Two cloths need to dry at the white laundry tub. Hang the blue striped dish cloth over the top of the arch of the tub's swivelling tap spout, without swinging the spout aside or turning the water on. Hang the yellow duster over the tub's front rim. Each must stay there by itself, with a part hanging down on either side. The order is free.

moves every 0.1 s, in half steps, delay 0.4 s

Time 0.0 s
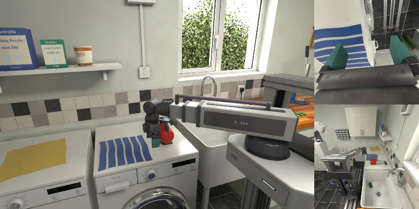C518 R491617447500600501530501405094e513568437

hold
R500494500
R500480500e500480500
R500464500e500464500
R500452500e500456500
R500446500e500454500
R500448500e500454500
R500456500e500456500
R500472500e500472500
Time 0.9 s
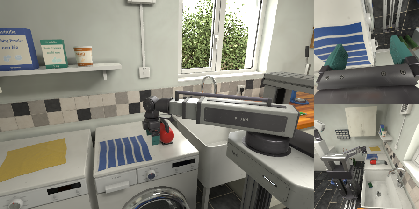C518 R491612447500600501530501405094e513564437

hold
hold
hold
hold
R500500500500498500500
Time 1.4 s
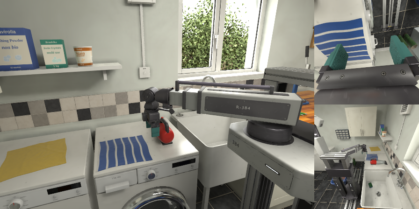C518 R491602447500600501530501405094e513553437

R498500502502492502500
R496500503502484502497
R491500507504474502500
R489500509503468504495
R489500509505464505500
R489500509505462505500
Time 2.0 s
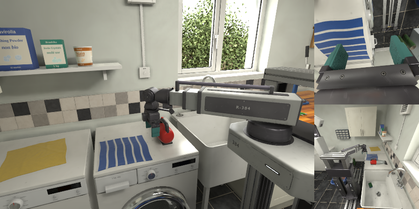C518 R490602447499600501534502406094e513553437

R489500509507462505500
R489500509507462505497
R489500509507462505500
R489498509507462505500
R489498509508464503500
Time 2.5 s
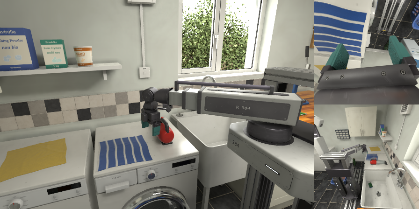C518 R488602449495600504561506421089e513553437

R489498509510464503496
R489498509510462503500
R489498509510462503500
R489498509510464503500
R489498509510464503497
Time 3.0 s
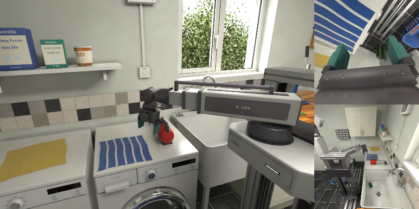C518 R484602452489599509584514447082e513553437

R489498509510464501500
R489496509512464502500
R489496509512464502500
R489496509512462502496
R489496509512462500500
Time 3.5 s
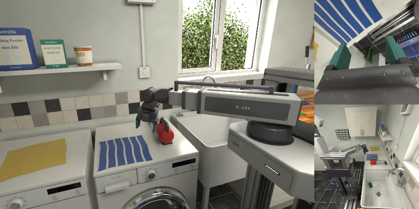C518 R481601454483598513596519481079e512553438

R489496509512464500500
R489496509512464500500
R489496509514464500497
R489496509514464500500
R489496509514466500500
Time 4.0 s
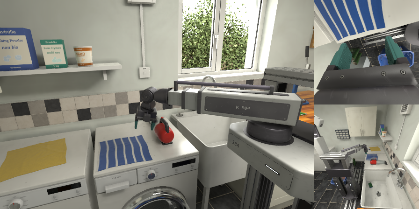C518 R478600456478596516597519516075e512553438

R489496509514466500500
R489496509514464498496
R489494509516464498500
R489494509516466498500
R489494507514468498500
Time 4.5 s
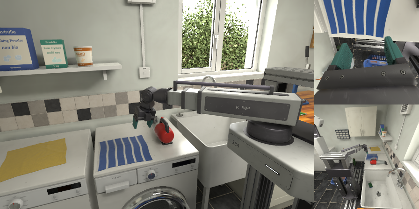C518 R475599459473594520586515549072e512553438

R491496507512472498500
R493496505510478499500
R496498503508484499497
R498500502504492501497
R498500502502498500497
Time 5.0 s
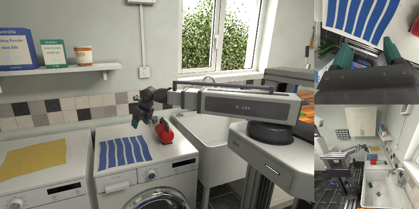C518 R473598461468592523566504575068e511553439

R500500500500500500497
R500500500500500500497
hold
hold
R500502500
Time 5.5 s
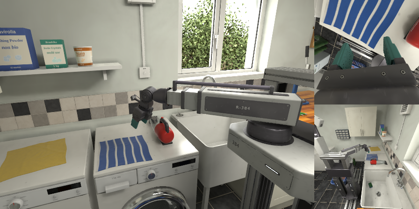C518 R472598462466591525559500581067e511554439

R500510500e500512500
R500524500e500524500
R500538500e500536500
R500550500e498544500
R500558500e496546501
R500558500e496546501
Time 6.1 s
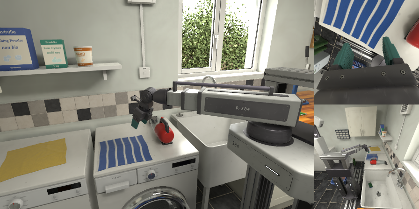C518 R472599462466591525559500581065e511554439

R500556500e498544502
R500558500e498546500
R500556500e498544500
R500556500e498544500
R500556500e500546500
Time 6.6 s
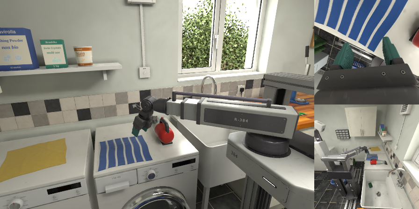C518 R472611462467591524559500581065e510566439

R500556500e500546500
R500556500e498546500
R500556500e500546500
R500556500e498546500
R500552500e500546498
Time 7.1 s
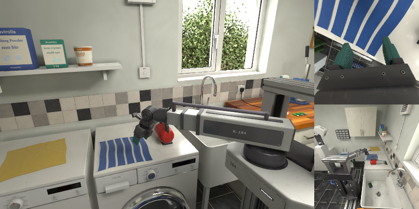C518 R472624462467591524559500581065e510578439

R500542500e504544497
R500528500e504530497
hold
hold
hold
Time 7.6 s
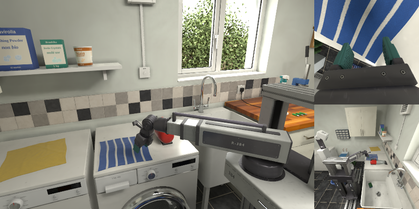C518 R472636462466591524559500581065e510591439

R500506500e500506500
R500520500e500520500
R500534500e500534500
R500540500e500540500
R500532500e500532500
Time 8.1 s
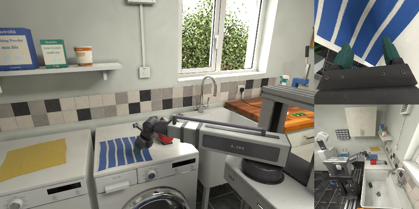C518 R472639462466591525559500581065e511594439

R500516500e500516500
hold
hold
hold
R500500500500500500490
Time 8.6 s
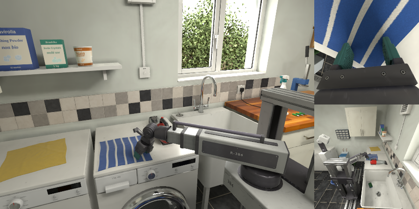C518 R472646462466591525559500581065e511602439

R500500500500500500490
R500500500500500500490
hold
R500500500500500500490
R500500500500500500490
R500500500500500500490
R500500500500500500490
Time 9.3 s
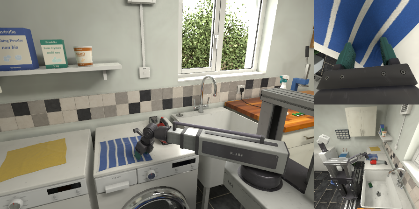C518 R472646462466591525559500581055e511602439

R500500500500500500490
R500500500500500500490
R500500500500500500490
R500500500500500500490
R500500500500500500490
R500500500500500500490
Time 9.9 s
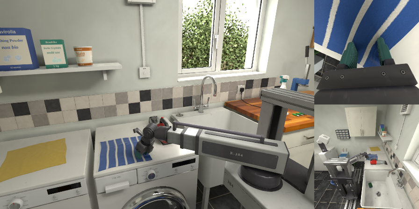C518 R472646462466591525559500581045e511602439

R500500500500500500490
R500500500500500500490
R500500500500500500490
R500500500500500500490
R500500500500500500490
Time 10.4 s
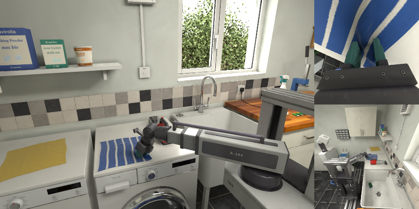C518 R472646462466591525559500581026e511602439

R500500500500500500492
R500500500500500500492
R500500500500500500492
R500500500500500500492
hold
R500500500500500500495
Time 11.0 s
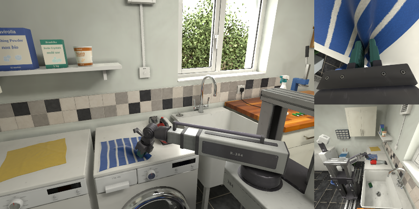C518 R472646462466591525559500581015e511602439

hold
hold
hold
hold
hold
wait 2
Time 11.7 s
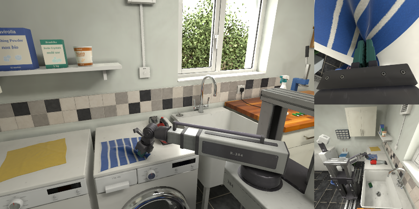C518 R472646462466591525559500581002e511602439

hold
R500494500
R500486500e500486500
R500480500e500480500
R500474500e500474500
R500466500e500466500
R500460500e500460500
R500454500e500458498
R500448500e502456498
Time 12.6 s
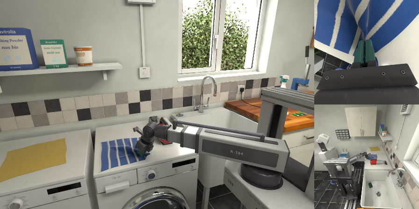C518 R472644462466591525559500581002e511600439

R500442500e504454497
R500442500e504454497
R498442500e502454498
R498442500e500454498
R500446500e500456500
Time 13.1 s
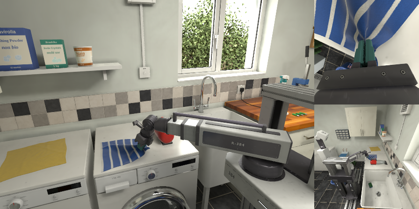C518 R472633462466590525559500581002e511589439

R502444500e502454500
R500444500e502454500
R500444500e502454500
R500444500e500456500
R500444500e502454500
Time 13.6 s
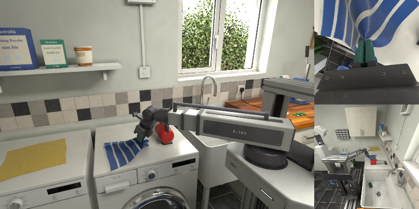C518 R472621461465590526559500581002e511577439

R500442500e502454498
R500442500e502454498
R500444500e500454500
R500444500e500454500
R500444500e500454500
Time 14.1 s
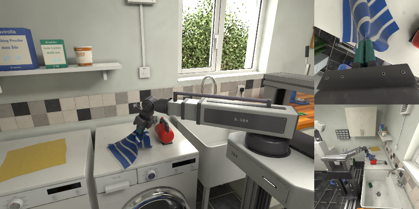C518 R472608462465590526559500581002e511564439

R500444500e502456498
R500442500e502454498
R500446500e500454500
R500446500e500456500
R500446500e500456500
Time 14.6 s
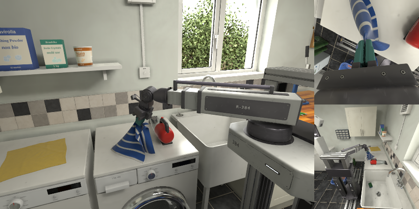C518 R472596462465590526559500581002e511552439

R500444500e502454500
R500442500e502454498
R500444500e502454500
R500442500e502454500
R500446500e500454500
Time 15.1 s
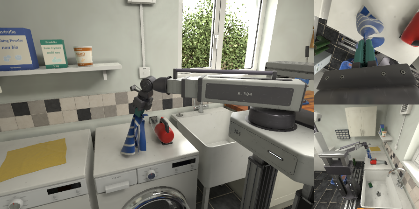C518 R472583462465590526559500581002e511539439

R500444500e502456500
R500444500e500454500
R500444500e502454500
R500444500e500454500
R500446500e500456500
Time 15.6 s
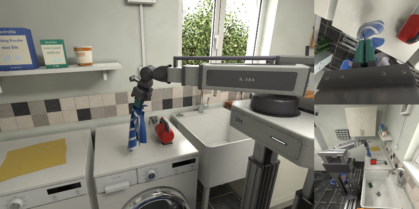C518 R472571461465590526559500581002e511527439

R500446500e500454500
R500448500e500454500
R500454500e498454502
R500462500e498460502
R500472500e498472502
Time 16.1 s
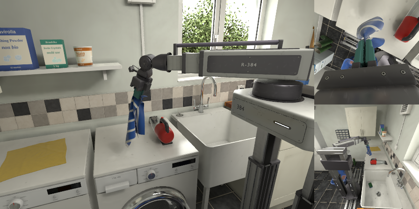C518 R472558461465590526559500581002e511514439

R500482500e500482500
R500490500e500490500
hold
hold
hold
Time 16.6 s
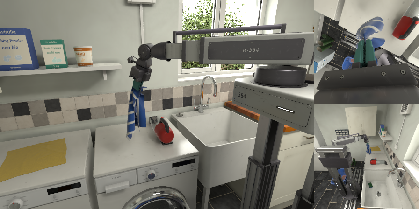C518 R472548461466591525559500581002e511503439

hold
hold
hold
hold
hold
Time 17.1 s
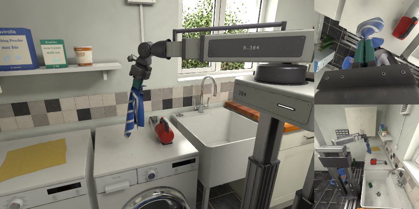C518 R472546461466591525559500581002e511502439

hold
hold
hold
hold
hold
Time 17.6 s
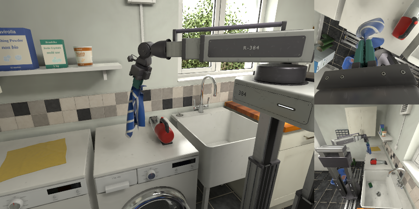C518 R472546461466591525559500581002e511502439

B496500500
B485500500
B471500500
B459500500
B449499500
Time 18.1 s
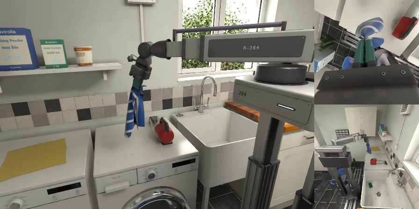C518 R472546461466591525559500581002e511502439

B442499500
B438500500
B438500500
B440500500
B446500500
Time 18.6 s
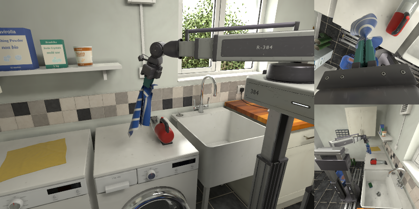C518 R487546467466591525559500581002e527502444

B455499500
B467499500
B479500500
B491500500
hold
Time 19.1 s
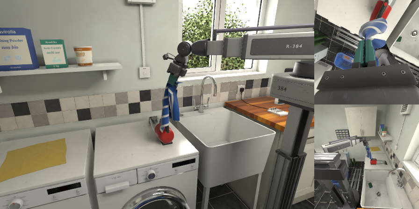C518 R519546477466591525559500581002e558502454

hold
hold
hold
hold
hold
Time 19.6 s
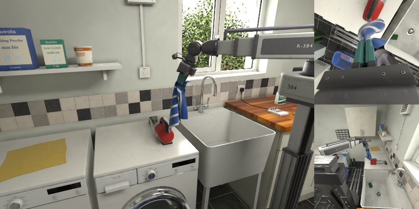C518 R529546480466591525559500581002e568502457

hold
hold
hold
hold
hold
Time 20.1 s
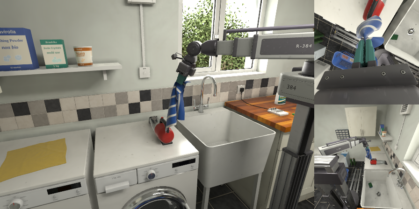C518 R528546480466591525559500581002e568502457

R507500523500504500500
R516500548500510502500
R523500573498516504500
R527498588498518504500
R530498599500520502500
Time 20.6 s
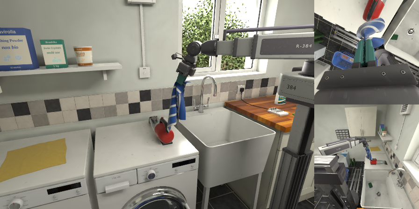C518 R528546480466591525559500581002e568502457

R531498603500522502500
R533498607499522504500
R533498607499520504500
R533498605499520504500
R533498605499520504500
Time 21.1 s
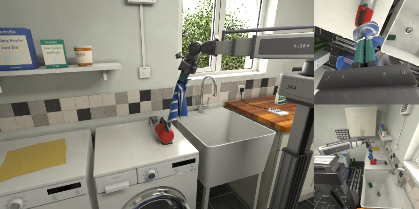C518 R534546499467590528569503572002e571502472

R533498605500520502500
R531498605500518502500
R531498607499518504500
R533498607499518504500
R533498605501516504500
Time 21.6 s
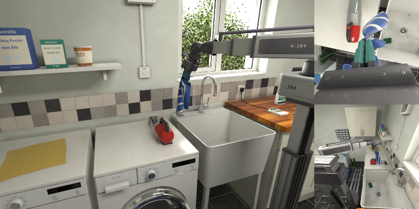C518 R543546527469590532581507559002e576502494

R533498605501516504500
R535498603501516504500
R540498600499516504500
R550498595499516504500
R559498590501516504500
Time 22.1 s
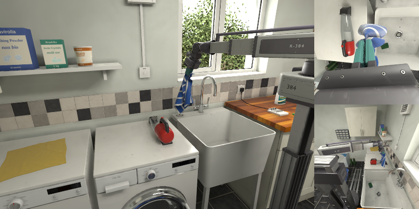C518 R552546555472589536589510545002e581502517

R573496578501516504500
R582498567501518504500
R588498554501518504500
R585498541502516502500
R583498533502514502500
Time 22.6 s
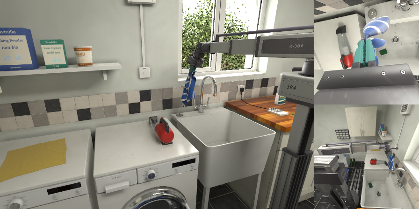C518 R564545581474588540594514532002e589502540

R577498528500514502500
R573498526500512502500
R572498523500512502500
R568498521502512502500
R568498523502512502500
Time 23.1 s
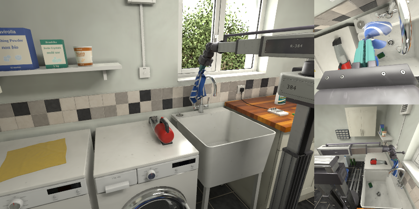C518 R586544594477587544597517518002e607502550

R570500523502512502500
R568498523500512502500
R568498523500512502500
R568498523502512502500
R566500523502512502500
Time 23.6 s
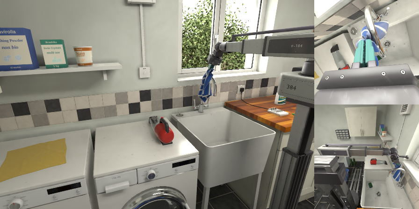C518 R605544600479586547598519508002e622502554

R560500520502510502500
R550500517500508502500
R537498511500506500500
R521498507500504500500
hold
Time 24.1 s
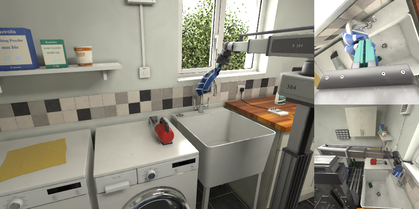C518 R622544606482585549598522498002e635502558

hold
hold
hold
hold
hold
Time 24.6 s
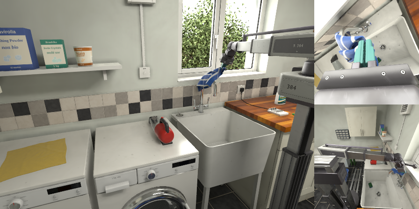C518 R631543609484585550597523493002e642502560

hold
hold
hold
R500506500e500506498
R500518500e500518498
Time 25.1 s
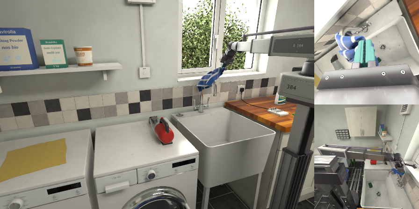C518 R631543609484585550597523493002e642502560

R500530500e500532498
R500544500e500538502
R500554500e499544504
R500558500e498546504
R500556500e499546504
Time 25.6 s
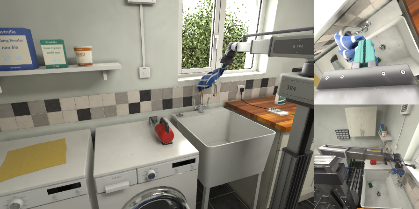C518 R631545609484585550597523493002e642504560

R500556500e500546502
R500554500e500546500
R500554500e500544500
R500554500e500544500
R500556500e500546502
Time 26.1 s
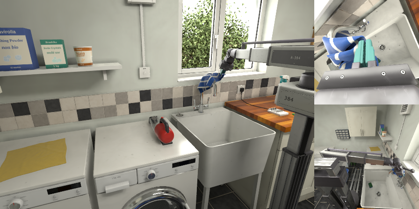C518 R631557609484586549597522493002e642515561

R500554500e500546500
R500554500e500544500
R500548500e501546496
R500536500e501540494
R500518500e501522496
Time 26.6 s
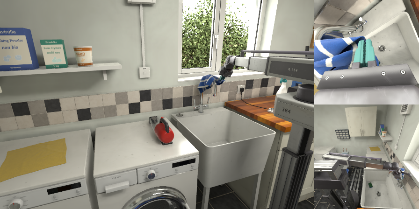C518 R631570609484586549597522493002e642528561

hold
hold
hold
hold
hold
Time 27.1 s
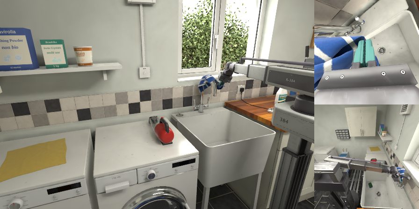C518 R631580609484585550597523493002e642538560

hold
hold
hold
hold
hold
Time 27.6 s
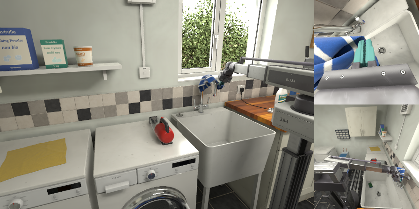C518 R631579609484585550597523493002e642538560

R500500500500500500530
hold
hold
hold
hold
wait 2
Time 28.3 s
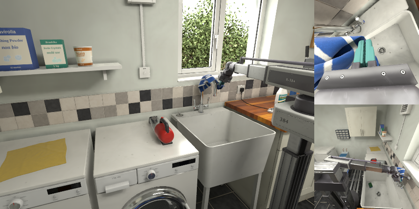C518 R631579609484585550597523494002e642538560

hold
hold
hold
R507502493500500500503
R519502476498502498500
